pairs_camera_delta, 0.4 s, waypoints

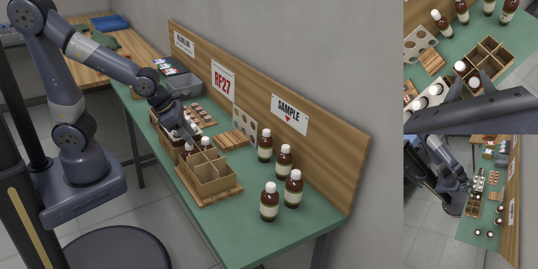R -34 7 1043, 56 71 43, -3 54 -84, 42. Camera 726, -5 -84 -55

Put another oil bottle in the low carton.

position x=+72 y=-41 z=-5 rotation rx=+0.5 ry=-1.2 rz=-1.5 grip=+4
